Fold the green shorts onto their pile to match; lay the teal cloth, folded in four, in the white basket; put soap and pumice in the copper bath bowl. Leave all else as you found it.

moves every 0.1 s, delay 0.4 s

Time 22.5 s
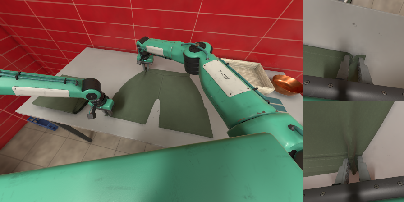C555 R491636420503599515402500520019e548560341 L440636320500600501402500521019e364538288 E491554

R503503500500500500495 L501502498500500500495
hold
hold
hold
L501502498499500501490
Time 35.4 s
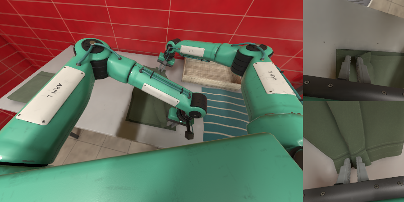C555 R518630413471594516407468518014e595559335 L525631301472596506406472520014e456549322 E491554

R491499481497500494500 L488499520499500494500
R489499478497500494500 L485499523499500494500
R488498476497500494500 L481499525499500493500
R487499475497500494500 L479500526499500494500
R487500475497500495500 L478500526499500495500
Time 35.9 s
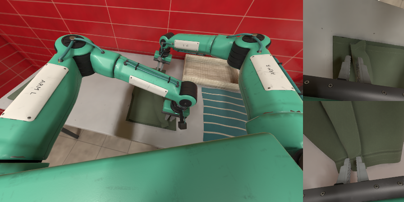C555 R515626407486599508403484520014e589552338 L522626308485599504403485520014e445547323 E491554

R488500476497500496500 L479500526499500495500e469503496
R490499478498500496500 L481500524499500496500
R491499480498500496500 L482500521500500497500
R494499487 L489500512500500498500
L496499504
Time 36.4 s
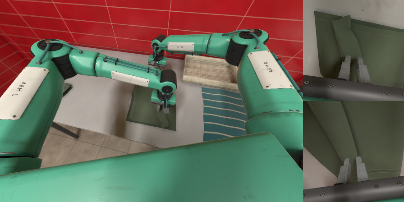C555 R509626394496600503402495520014e585549339 L512626322496600501402496520014e427549323 E491554

hold
hold
hold
hold
R499504499 L498504499
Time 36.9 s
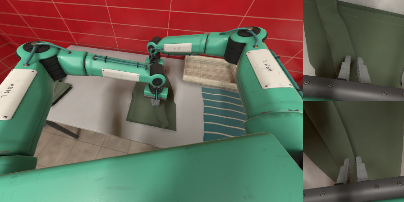C555 R506626388500600500402500520014e583547339 L507626329500600500402500520014e417550321 E491554

R498508499 L498508499
R498510500 L497511500
R498509500500500500500 L497510500
R498509500 L497510499
R498509499 L498509499500500499500
R498505499 L498506499
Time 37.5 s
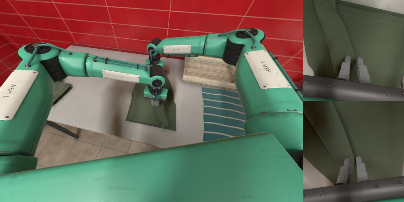C555 R506629388500600500402500520014e582549339 L506629330500600500402500520014e417551321 E491554

R499501499
hold
L500499499
hold
hold
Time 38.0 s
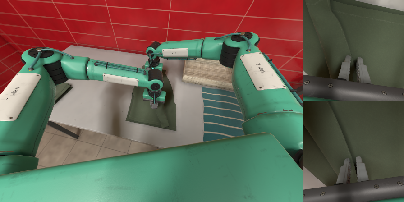C555 R505633388500600500402500520014e581551340 L505633330501600500402501520014e416555321 E491554

L500499499
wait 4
R499500499
L500500499
hold
hold
R500500499
L500500499
hold
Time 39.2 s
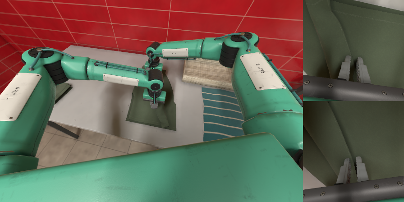C555 R505633389500600500402500520014e581552340 L505633330501600500402501520014e416555321 E491554

hold
L499500499
R500500499
hold
L500500499
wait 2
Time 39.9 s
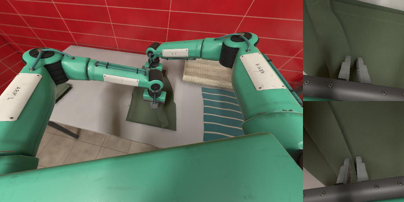C555 R505634389500600500402500520014e581552340 L505634330501600500402501520014e416555321 E491554

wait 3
R499500498
hold
R500500499 L500500499
hold
R500500499 L499500499
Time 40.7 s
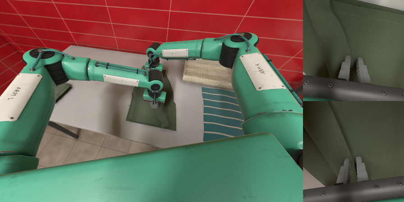C555 R505634389500600500402500520014e581552340 L505634330501600500402501520014e416555321 E491554

L499500499
hold
hold
L500500499
R500500499
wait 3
R499500499 L500500499
hold
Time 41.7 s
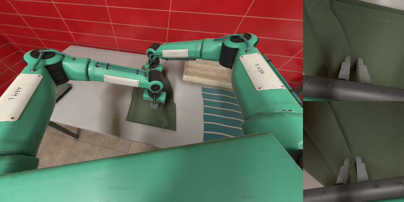C555 R505635388500600500402500520014e581552340 L505635330501600500402501520014e416556321 E491554

R500499499
R500499499 L499500499
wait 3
R503500499 L503500500
R506500499 L506500500
R507499499 L508499499
R507499499 L508499499
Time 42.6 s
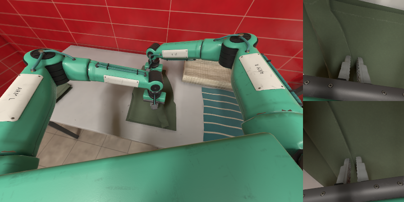C555 R505635389500600500402500520014e581552340 L505635330501600500402501520014e416556321 E491554

R508499499 L508499499
R508499499 L508500499
R507499499 L508500499
R507500499 L507499499
R507500499 L507499500
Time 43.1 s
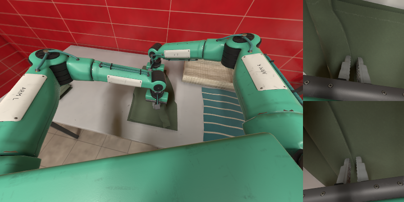C555 R508635388500600500402500520014e583552339 L509635330501600500402501520014e419556322 E491554

R507499499 L508499500
R507499499 L508500499
R506499499 L507500499
R504499499 L504499499
hold
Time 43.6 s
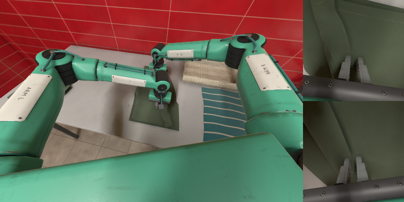C555 R512635388500600500402500520014e586552339 L513635330501600500402500520014e423557322 E491554

hold
hold
hold
hold
R500500499
hold
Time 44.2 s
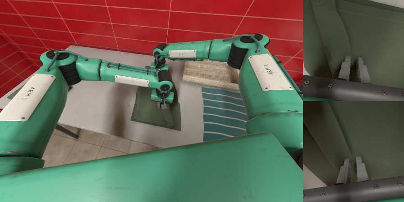C555 R514635388500600500402500520014e589552338 L515635330501600500402501520014e426557323 E491554

hold
hold
R500499499
R500498499
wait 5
R502499499 L502499499
R504499499 L504499499
R506499499 L506499499
R506499499 L506499499
R505499499 L505499499
R505499499 L505499499
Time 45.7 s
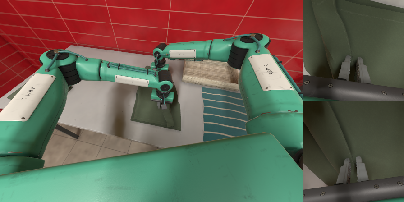C555 R515635388500600500402500520014e589552338 L516635330501600500402501520014e426557323 E491554

R506499499 L506500499
R506499499 L506500499
R505499499 L505499499
R505499499 L504499499
hold
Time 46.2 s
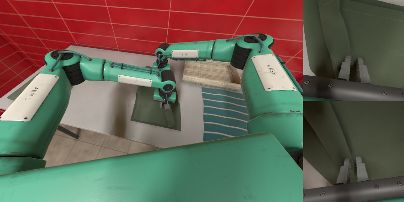C555 R518635388500600500402500520014e591552337 L519635330501600500402501520014e429558323 E491554

L501500498
hold
hold
L499499499
hold
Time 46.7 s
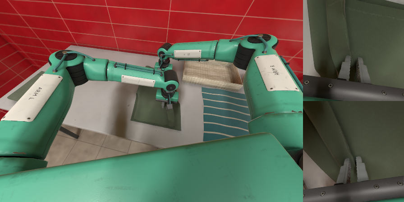C555 R521635389500600500402500520014e594552336 L521635330501600500402500520014e431558323 E491554

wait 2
R502499498 L502499499
R504499498 L505499498e507498500
R506499499 L507500498
R506500499 L506500498
R506501498 L505500498
R505499499 L506498498
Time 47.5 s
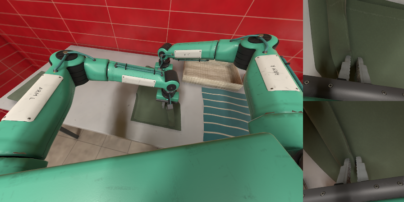C555 R521635388500600500402500520014e594552336 L522635330501600500402501520014e432558323 E491554

R505499499 L506499498
R506499498 L506499498
R506499498 L506499498
R505499499 L506500498
R505499499 L506500498
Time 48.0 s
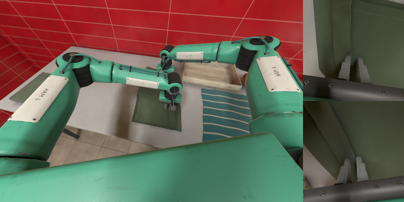C555 R524637388500600500402500520014e596553336 L526637329501600500402501520014e436560323 E491554

R506499499 L506499498
R506499499 L506499498
R505499499 L506500498
R505499499 L506500498
R505499499 L505499498
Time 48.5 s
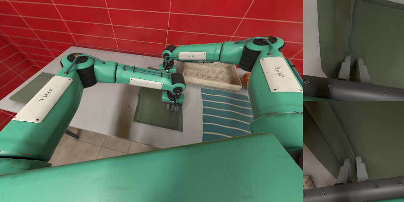C555 R528637388500600500402500520014e599553335 L529638329501600500402500520014e439561324 E491554

R503499499 L503499498
hold
hold
hold
hold
